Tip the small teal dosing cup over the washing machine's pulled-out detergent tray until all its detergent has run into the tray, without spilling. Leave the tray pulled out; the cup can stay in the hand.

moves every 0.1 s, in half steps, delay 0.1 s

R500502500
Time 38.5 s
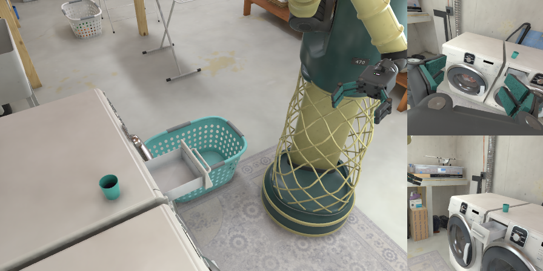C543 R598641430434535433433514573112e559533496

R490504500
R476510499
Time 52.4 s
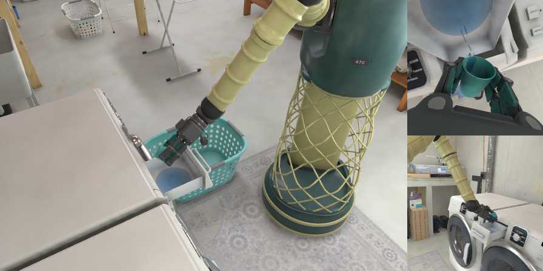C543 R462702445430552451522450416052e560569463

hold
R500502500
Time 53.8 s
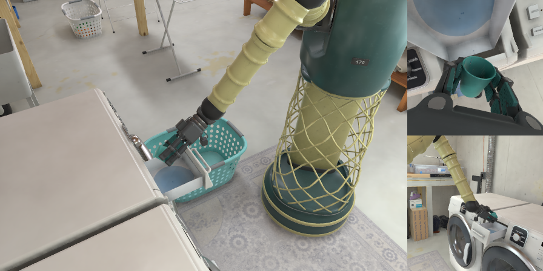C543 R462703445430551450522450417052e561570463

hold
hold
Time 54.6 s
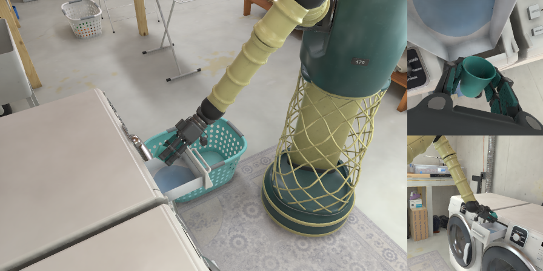C543 R462703445430551450522450417052e560570463

hold
hold
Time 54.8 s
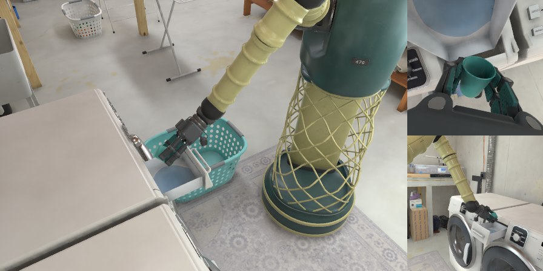C543 R462703445429551450522450417052e560570463

hold
hold
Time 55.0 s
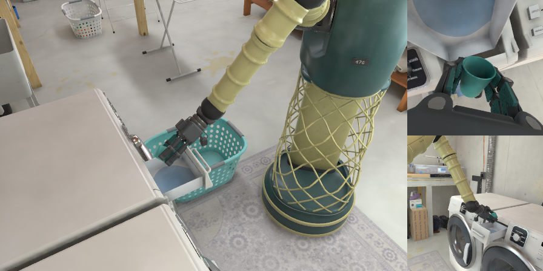C543 R462703445429551451522450417052e560570463

hold
hold
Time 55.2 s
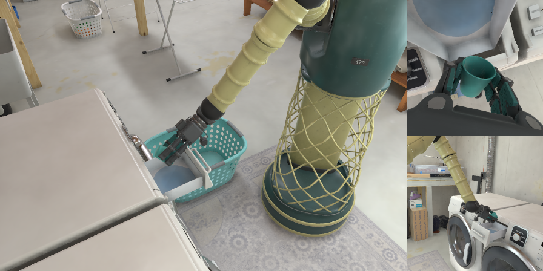C543 R462703445429551451522450417052e560570463

hold
hold
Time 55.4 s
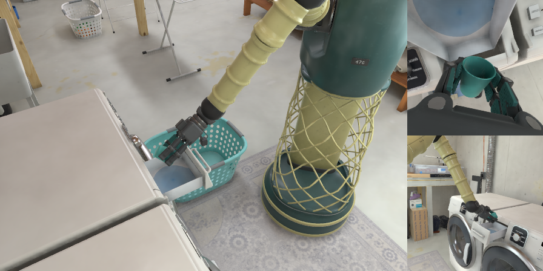C543 R462703445429551451522450417052e560570463

hold
hold
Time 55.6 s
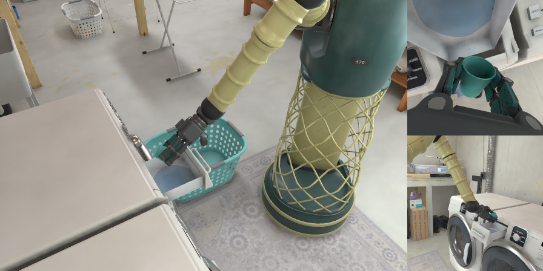C543 R462703445430551451522450417052e560570463

hold
hold
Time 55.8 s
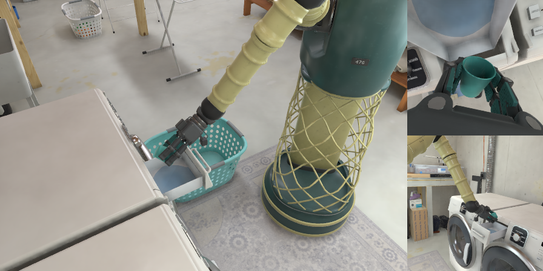C543 R462703445429551451522450417052e560570463

hold
hold
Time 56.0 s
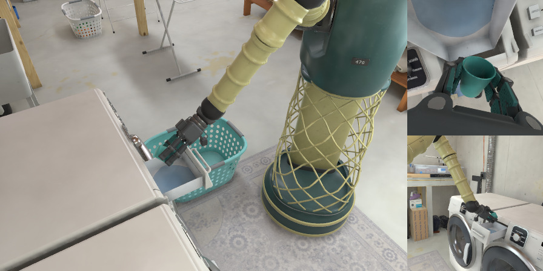C543 R462703445429551451522450417052e560570463

hold
hold
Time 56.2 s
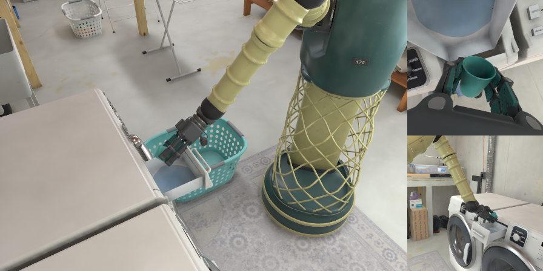C543 R462703445429551450522450417052e560570463

hold
hold
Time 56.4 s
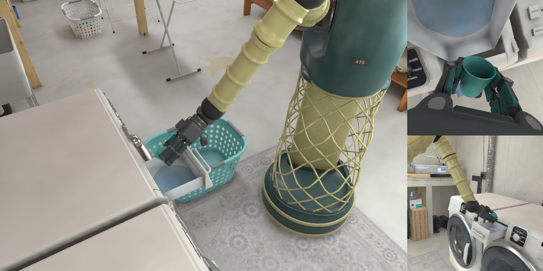C543 R462703445429551451522450417052e560570463

hold
hold
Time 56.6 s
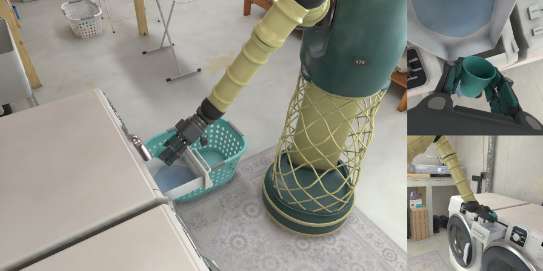C543 R462703445429551451522450417052e560570463

hold
R502500500493504497500
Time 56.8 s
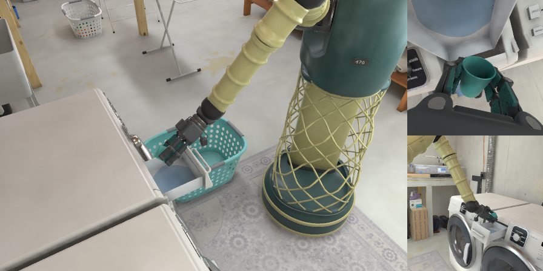C543 R462703445429551451522450417052e560570463

R502498500484510489500e478478520
R502494502471518480500
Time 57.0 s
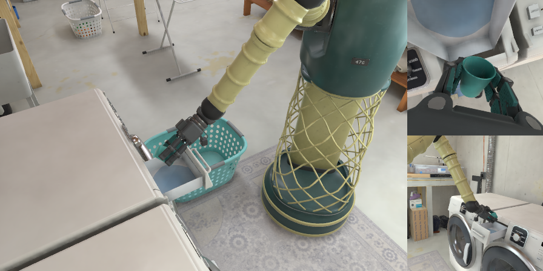C543 R462703445429550450521448417052e560569464

R502492502460526472500
R504490503453532467500
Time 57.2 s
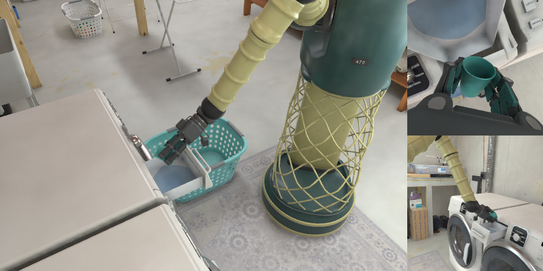C543 R462702445430550450512439422052e555566467

R506490503449532466500
R506490501447532466500e413458585
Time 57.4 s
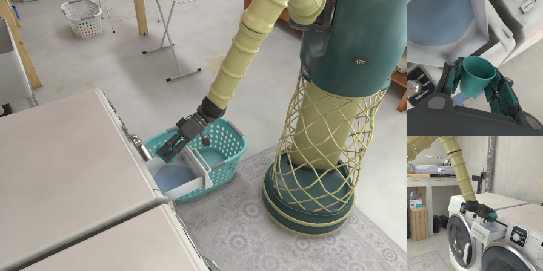C543 R463701445430550450495426433052e547561474

R504490501448534464500e414466588
R504490503448534464500
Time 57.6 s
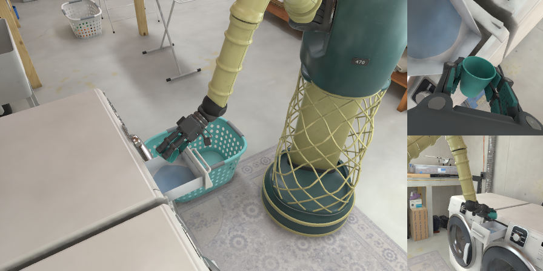C543 R463699445430549449477416450052e538557483

R506490503449532466500
R506490503449532466500
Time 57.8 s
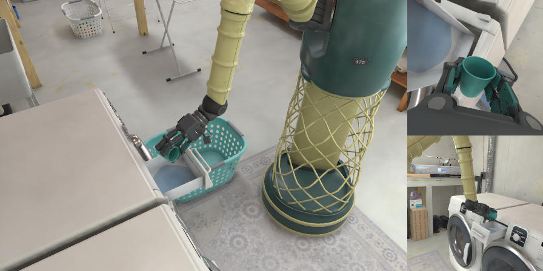C543 R464698445430549449460413471052e528554492

R504490501448534464500e416498600
R504490501448534464500e418506600
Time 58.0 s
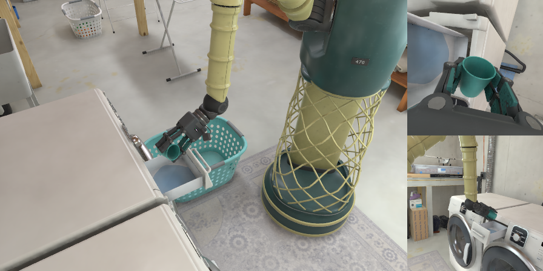C543 R464697445430549448447416493052e519554502

R506490503447534466500e420516599
R506490503447534466500e420524599
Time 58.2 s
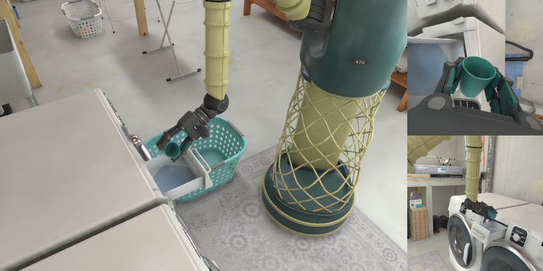C543 R465696445429549448436424516052e510555512

R506490501447534466500e424532600
R506490501447534466500e428540598
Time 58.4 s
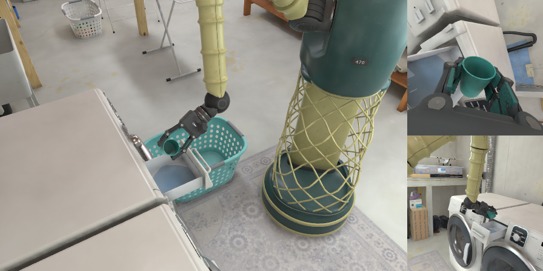C543 R465694446429548448431439538052e501557522

R506492503449532466500e434548593
R506490501451530468500e441550587
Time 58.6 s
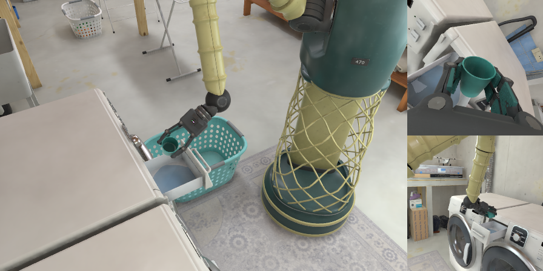C543 R466693446429547449430457558052e493562533

R506492501457528471500
R504494501465522479500
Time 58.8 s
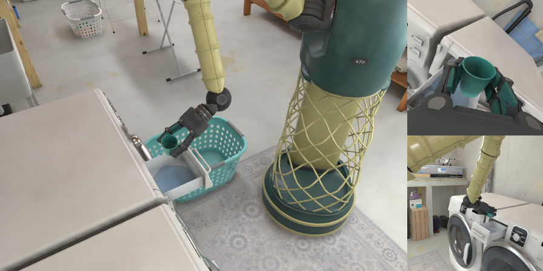C543 R466692446428547448434478572052e487567542

R502496500478514486500
R502500500489506492500
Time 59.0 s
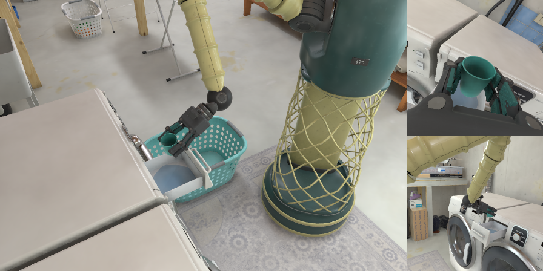C543 R466691446428547449439494579052e482573548

hold
hold
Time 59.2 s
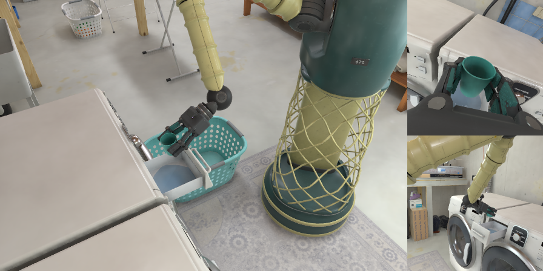C543 R466690446428547449442499581052e481575551

hold
hold
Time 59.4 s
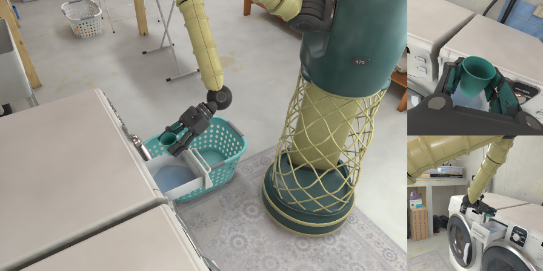C543 R466690446428547448442500581052e480575551

hold
R504500499
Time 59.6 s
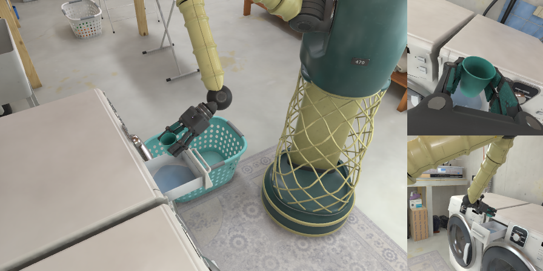C543 R466690446428547448441500581052e480575551

hold
hold
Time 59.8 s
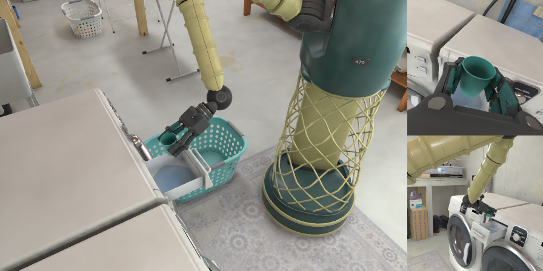C543 R467690446428547448441500581052e480575551

hold
hold
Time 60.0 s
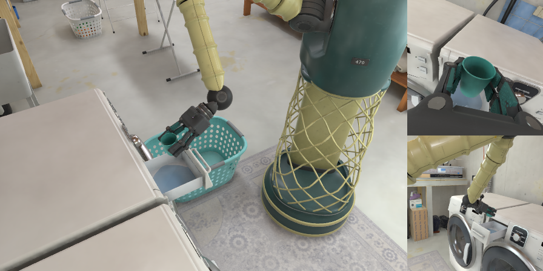C543 R467690446428547448441500581052e481575551

hold
hold
